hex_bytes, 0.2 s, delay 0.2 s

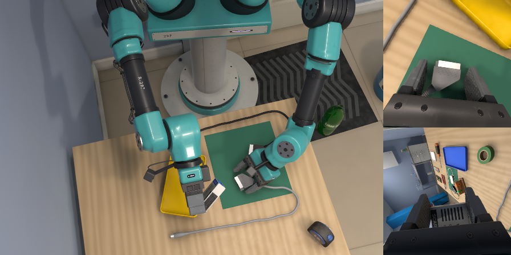R -43 1099 256, 16 50 -85, -14 87 48, 60. L 102 1329 388, -63 71 -31, -44 0 90, 66. Camera 1358, -4 92 39, 100 5 0

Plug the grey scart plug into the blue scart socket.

8008008008008008007818018008007FE7F27FD4C4
